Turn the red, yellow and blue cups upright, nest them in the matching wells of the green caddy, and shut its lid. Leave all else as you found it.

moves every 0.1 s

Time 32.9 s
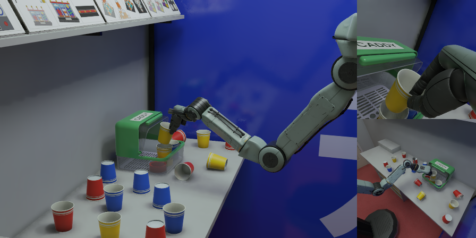C515 R493643728464586536494459591000t519546649i523560650m508554576r487552568e587642640

R500500499500500501500
hold
R499500500500500499500
R496499502498500495500
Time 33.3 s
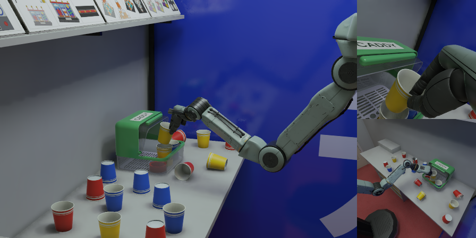C515 R493643728465586536494460591000t519546649i523560650m508554576r487552568e587642640

R493498503496499490500
R490498505494499484500
R488499506493499482500
R491504504495500487500
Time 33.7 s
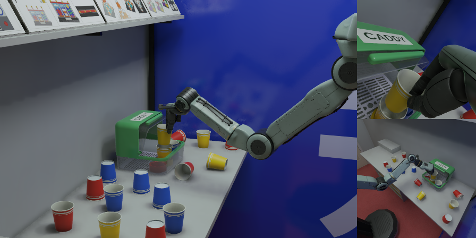C515 R489643730485595528485470594000t519546649i523560650m508554576r487552568e577632645

R496512501497500492500
R499520500
R500523500
R501526500
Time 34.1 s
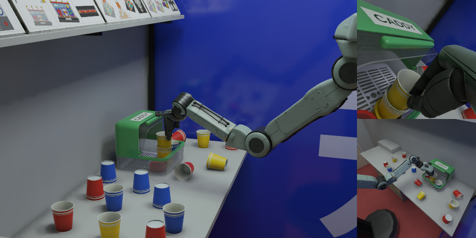C515 R489650730489596526484473595000t519546649i523560650m508554576r487552568e575630646

R500525500
R500521500
R500515500
R500508500t503512496
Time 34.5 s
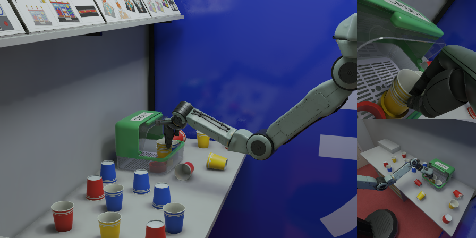C515 R489660730489596526484473595000t519546649i523560650m508554576r487552568e577632645

hold
hold
hold
R500500500t501506498i501495498
R500501500t500499500i500501500
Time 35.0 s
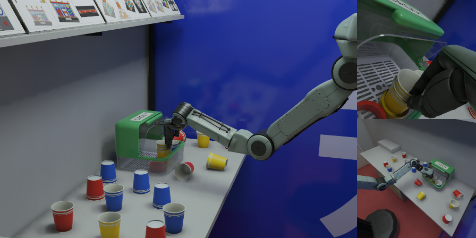C515 R489660730489596526484473595000t519547649i523561650m508554576r487552568e577632645

hold
Rt500499500
R500499500t500499500i500500501
R500498501
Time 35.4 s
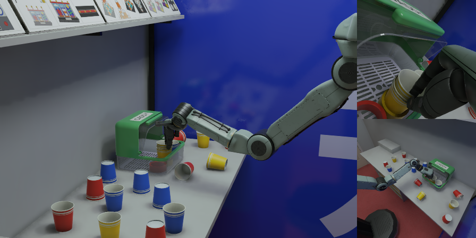C515 R489661730489596526484473595000t519545649i522563650m508554576r487552568e577632645

R500498502t500495500i499504500m500500501r500500501
R500496502t501492500i499510500m500499506r500498505
R500486501t500490500i497518501m500498509r500499506
R501476499501499499500t500493500m500498509r500499506
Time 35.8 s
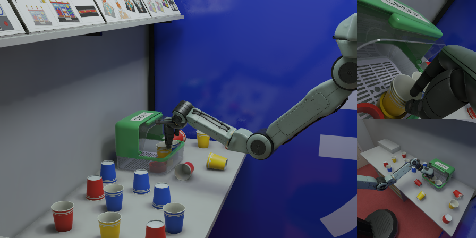C515 R489658731489596526484472595006t519537649i521571651m508553582r487551572e577632645

R502476494504494493500t500497500i499506499r500499506
R503482487508488487500t500501500m500500503r500498505
R506490476512484482500m500500503r500498504
R510498466514481479500m500501502
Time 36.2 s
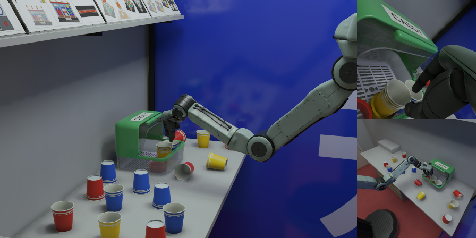C515 R491649725501593536464467587010t519535649i521577650m508552588r487549579e577634642

R512505458515479478500m500501502
R514510453515479477500
R515516451515480477500
R515521450515479477500
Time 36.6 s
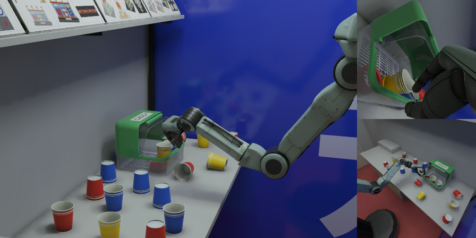C515 R496651709514582556432467566010t519536649i521577650m508553590r487548579e588646628

R516526450515479476500
R516529452515479476500
R515530459515480478500
R515530467514482479500
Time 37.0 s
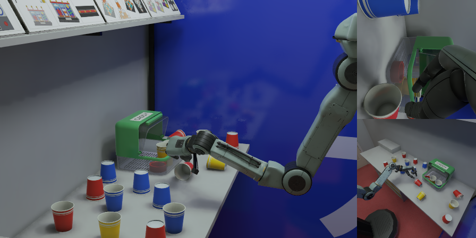C515 R504663687518557580405487530010t519536649i521577650m508553590r487548579e604655617

R514528478511484481500
R512523489509486485500
R509517498507490489500
R506510504505493493500
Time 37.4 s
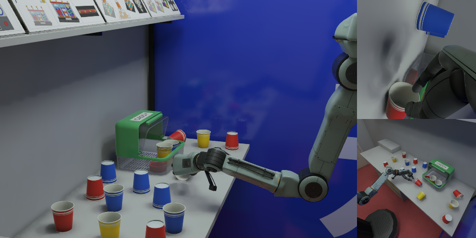C515 R508671681512542590401506510010t519536649i521577650m508553590r487548579e615658613

R503504505502497496500
hold
hold
hold
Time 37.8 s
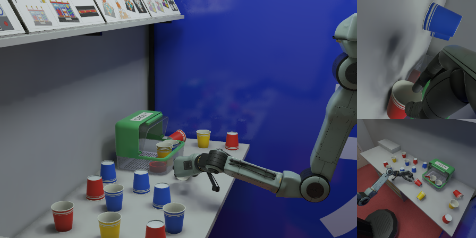C515 R509673682510538592401511507010t519536649i521577650m508553590r487548579e616658614

R502502509t500502500i500499500
R504504517500501500500t500505500i500495500
R505505518t500505500
R504504514500501500500t500505500i500495500
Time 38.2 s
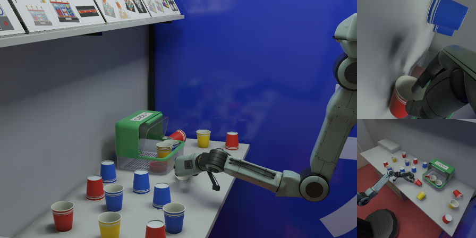C515 R511674688511538592401511507005t519539649i521573650m508553590r487548579e616658615

R504502509t500505500i500495500
R502501504t500505500i500495500
Rt500505500i501495500
R500500501t500505500i501495500
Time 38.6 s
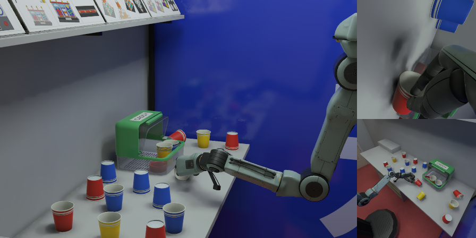C515 R512675690512538592401511508000t519545649i522567650m508553590r487548579e617658615

Rt500505500i501495500
Rt500502499i500497499
Rt501506498i501493498m500500498r500500498
R500499500t501510496i501490496m500499496r500500496
